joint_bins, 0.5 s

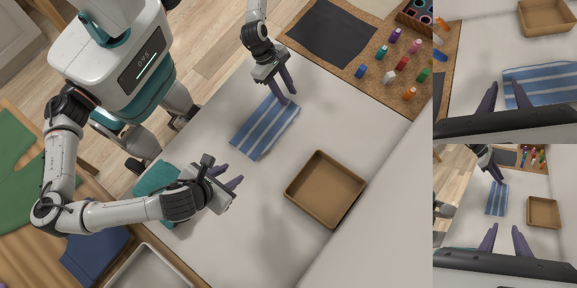R joints 112 47 -95 83 -52 78 -45, 524 -149 187, 8 57 -82, 99 -14 -1, 39. L joints 101 56 -101 122 -116 69 65, 519 206 33, 54 -7 -84, -13 -99 0, 40. Torso joints 217. Base. Camera 692 -330 1065, -26 25 -93, 85 52 -10

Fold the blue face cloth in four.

131 134 131 124 130 138 124 78 121 127 125 128 119 124 132 79 128 128 128 128
